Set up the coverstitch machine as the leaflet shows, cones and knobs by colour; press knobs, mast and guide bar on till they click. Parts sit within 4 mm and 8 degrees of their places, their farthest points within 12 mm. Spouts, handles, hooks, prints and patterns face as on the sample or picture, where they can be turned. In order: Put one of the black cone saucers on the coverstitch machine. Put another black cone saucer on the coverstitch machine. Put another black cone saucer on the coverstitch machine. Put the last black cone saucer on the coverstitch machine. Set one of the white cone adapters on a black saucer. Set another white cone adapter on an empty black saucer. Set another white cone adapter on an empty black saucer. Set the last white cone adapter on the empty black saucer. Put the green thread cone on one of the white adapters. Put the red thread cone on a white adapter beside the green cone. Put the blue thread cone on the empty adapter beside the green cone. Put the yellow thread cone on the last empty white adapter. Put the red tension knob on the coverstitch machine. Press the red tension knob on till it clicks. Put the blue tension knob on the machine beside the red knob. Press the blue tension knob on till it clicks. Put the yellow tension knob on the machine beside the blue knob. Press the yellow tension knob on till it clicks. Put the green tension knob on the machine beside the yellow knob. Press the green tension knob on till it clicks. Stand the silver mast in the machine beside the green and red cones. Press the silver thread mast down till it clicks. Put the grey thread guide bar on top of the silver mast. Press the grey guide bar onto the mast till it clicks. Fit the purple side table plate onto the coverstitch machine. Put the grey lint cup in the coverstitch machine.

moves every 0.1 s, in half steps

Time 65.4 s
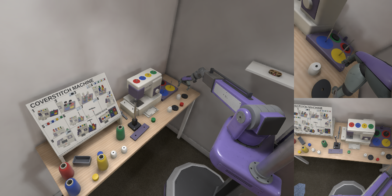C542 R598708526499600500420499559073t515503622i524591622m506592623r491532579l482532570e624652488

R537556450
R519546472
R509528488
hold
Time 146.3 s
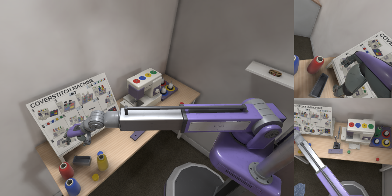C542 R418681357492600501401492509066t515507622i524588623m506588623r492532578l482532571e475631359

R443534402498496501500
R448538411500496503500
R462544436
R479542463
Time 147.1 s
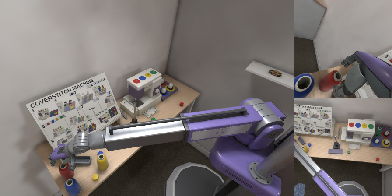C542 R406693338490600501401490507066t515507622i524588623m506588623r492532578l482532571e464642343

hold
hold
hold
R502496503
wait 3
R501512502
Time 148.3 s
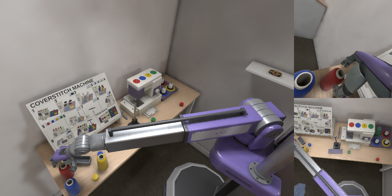C542 R406699339490600501401490507066t515507622i524588623m506588623r492532578l482532571e463647344

R503530500t500502500i500499500m500498500
R503518500t500506500i500495500m500495500
R503508500t500509500i500492500m500492500
Rt500510500i500490500m500490500
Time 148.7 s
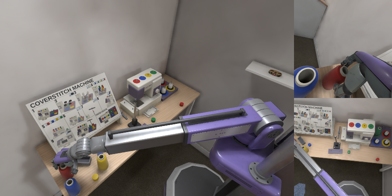C542 R406704339490600501401490507056t515512622i524583623m506584623r492532578l482532571e463651344

Rt500508500i500489500m500489500
Rt500503500i500501500m500494499
Rt501499499i499499500m500498499
Rt501508498i499496500m500495498r500499496l501499497
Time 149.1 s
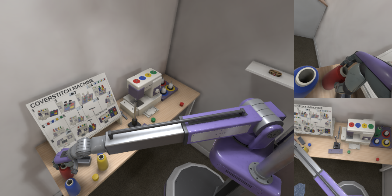C542 R406704339490600501401490507049t515515622i524579623m506578623r492532578l482532571e463651344

Rt502517496i499490499m500491497
R503494500t501518496m500491497r500499496l502499496
R504474502t501521495i499487498m500487497r500499496l502500496
R507450505r500499496l502500496
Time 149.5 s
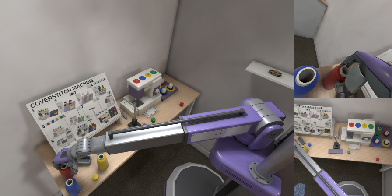C542 R406703339491600501401490507046t515516622i524577623m506576622r492531574l483531566e464650344

R519428521r500499496l501499496
R536418540i499490499m499489498r500499496l501499496
R554420559500502500500
R564426575500504500500t502522495r500499496l500500497
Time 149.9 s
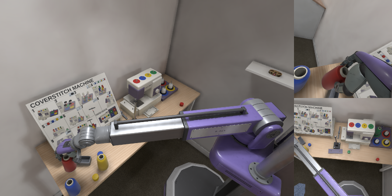C542 R412689346490600501401490507045t515516622i524576623m506575623r492529570l484530561e470638349

R568436587
R569442591500504500500t501522495i499489499r500499496l500500498
R568448594r500500496l500501498
R568448594500504500500
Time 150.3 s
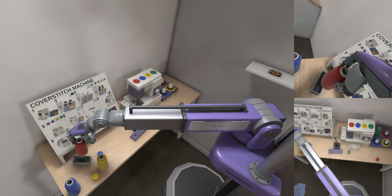C542 R425677363490599501401490510045t515516622i524576623m506575623r492528566l483530558e483628364

R568450594
R568448594499504498500m500489497r499500497
R568450594
R570448595502504499500
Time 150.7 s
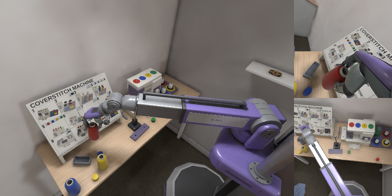C542 R438668381490600500401490512045t514516622i524576623m506575623r492529564l483531557e496620379

R568450594
R568450594502504499500
R568448594500504500500
R568450594500504500500
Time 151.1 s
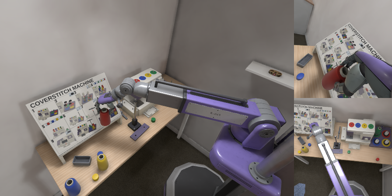C542 R450658399490600501401490514045t514516622i524576623m506575623r492529564l483531556e508612393

R570448595
R570450595502504499500
R568448594
R568450594500504500500
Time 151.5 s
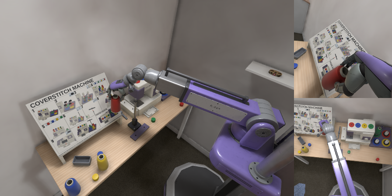C542 R463649418490600501402490516045t514516622i524576623m506575623r492529564l483531556e520605408

R570450595500504500500
R570452595500504500500
R568452597
R568452597502504499500
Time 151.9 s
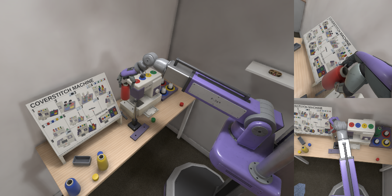C542 R476640437490599501402490518045t514516622i524576623m506575623r492529564l483531556e531597422

R568454597
R571458597500504500500
R572464598500504500500
R572470601
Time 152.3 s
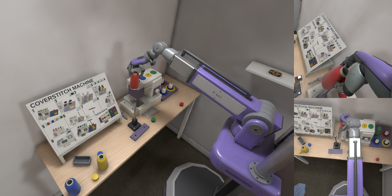C542 R490632456490599502403490521045t514516622i524576623m506575623r492529564l483531556e542591437

R571476600502504499500
R570482602
R573486603500504500500
R570488602500504500500
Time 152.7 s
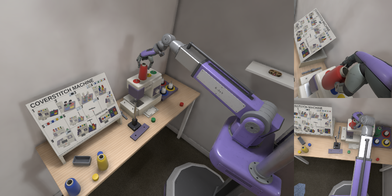C542 R503628476490599502403490523045t514516622i524576623m506575623r492529564l483531556e552588454

R572490604
R570492605502504499500
R569494604502504499500
R569498604502506499500
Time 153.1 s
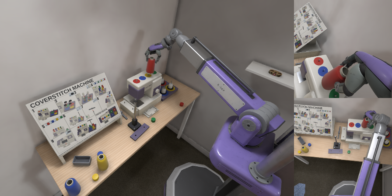C542 R516627496490600502404490525045t514516622i524576623m506575623r492529564l483531556e562586471

R567504605
R567512605500504500500
R565524602500504500500
R562534599
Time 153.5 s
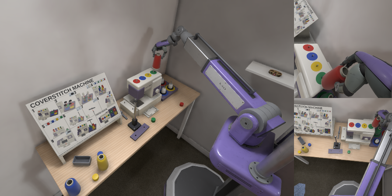C542 R529630517490600502404490528045t514516622i524576623m506575623r492529564l483531556e572588489

R558550594502504499500
R553562590502504499500
R550572586502506499500
R547576583
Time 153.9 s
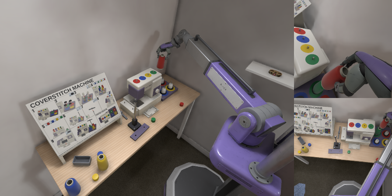C542 R539642535491600502405491530045t514516622i524576623m506575623r492529564l483531556e580598506

R545582579500504500500
R544584575500504500500
R542586573
R536584566503504500500
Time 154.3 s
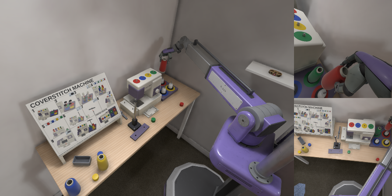C542 R548658550491600502406491532045t514516622i524576623m506575623r492529564l483531556e587612520

R529576546
R517562525t503522495i498489498
R507534509
hold
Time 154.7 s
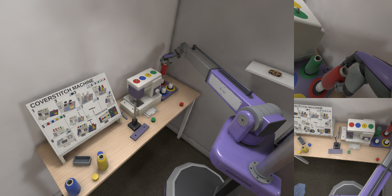C542 R551671558491600503406490533045t515515622i524576623m506575623r492529564l483531556e590623526

R502498499
hold
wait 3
R501496494t501522495
hold
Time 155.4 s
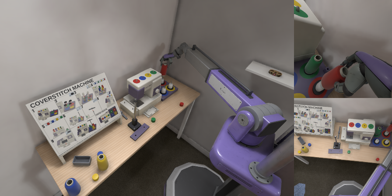C542 R551672557491600503406490533045t515515622i524576623m506575623r492529564l483531556e590624526

hold
hold
R499506498502500493500
R499520498504500489500
R499546498
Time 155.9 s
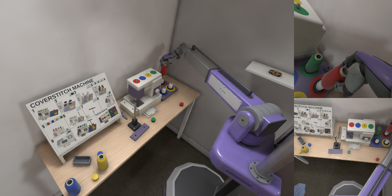C542 R551673557494600505406493533045t515515622i524576623m506575623r492529564l483531556e588624525

R500568497502500496500
R500574497
R500568497t500522495m501490498
R500554497
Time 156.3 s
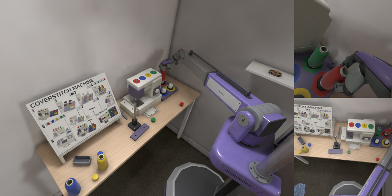C542 R551687557496600505406495533045t515515622i524576623m506575623r492529564l483531556e587636525

R500542497t500517496i499492499m500492498r500500499
R502524499t501506499i499497500m499497499
R502512499t501500500i500501500m499500500r499500500l499500500
Rt501499500r499500500l499500500
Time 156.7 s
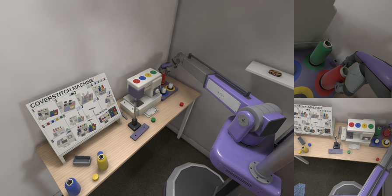C542 R551694557496600505406495533047t514515622i524577623m506576623r492529564l482531556e587641525

Rt501499500i500501500m500501500r500500499l501500500
Rt500499500r501500500l501500500
Rt500497500i500503500m500503500
Rt500493499i500506500m500508499r500500503l500500502
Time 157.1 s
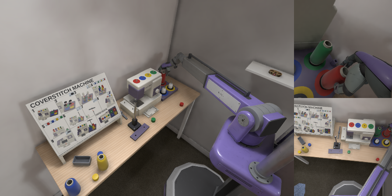C542 R551694557496600505406495533052t515512622i524580623m506579623r492529564l482531556e587642525

Ri500507500m500508499l500500508
Rt500498500r499501509l500500510
R500492497r500501506l500501510
R500474497r500501504
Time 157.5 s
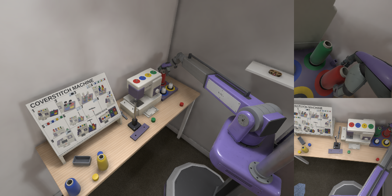C542 R551693557496600505406495533062t515508622i524586623m506586622r492530573l482531566e587641525

R500452497t500499500i500502500m500502500r500501503l500501502
R498432491r500501503l500501502
R491418479r499501503l500501502
R479414453500502500500r499501503
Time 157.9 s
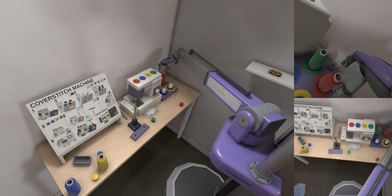C542 R550680555496600505406495533065t515507622i524587623m506587622r491531576l481532569e587631523

R467414429
R462418413498504501500l501500501
R458422408
R457428407500504503500
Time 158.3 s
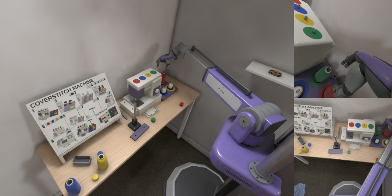C542 R542664538496600505407494535065t515507622i524588623m506588622r491531578l482532570e581618508

R455434403l500500501
R453440402
R451446399498502501500
R448458396
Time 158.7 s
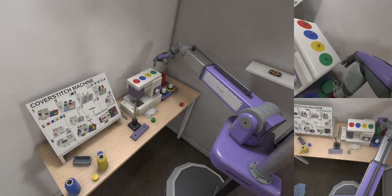C542 R533653519495600505407493537065t515507622i524588623m506588622r491531578l481532570e574608489

R448466391498502501500
R448476388499502498500
R448484388
R448492388
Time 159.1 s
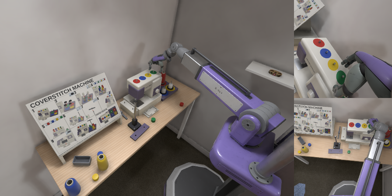C542 R522649497496600505408494538065t515507622i524588623m506588622r491531578l481532570e566604469

R449498387498502501500
R448502386
R449506387497502500500
R449508387
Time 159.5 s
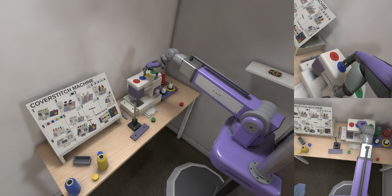C542 R512650475496600505408495540065t515507622i524588623m506588622r491531578l481532570e559604449

R449510387
R451510389
R451512389498502501500
R451514389497502500500
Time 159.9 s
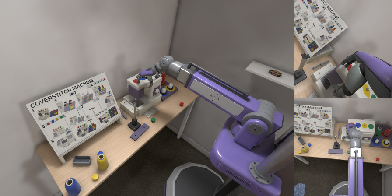C542 R502653453497600504409495541065t515507622i524588623m506588622r491531578l481532570e552606430

R449516387
R448518388
R448520391497502500500
R444522394
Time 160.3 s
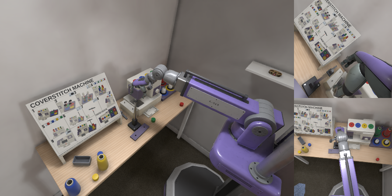C542 R492657431498600503409496542065t515507622i524588623m506588622r491531578l481532570e543609412

R442522393
R438524396
R437524397498502501500
R437524400
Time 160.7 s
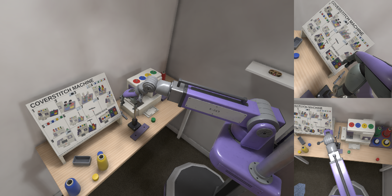C542 R479662411498600503410497543065t515507622i524588623m506588622r491531578l481532570e533613396

R437524400497502500500
R437524400
R437524400
R435524401
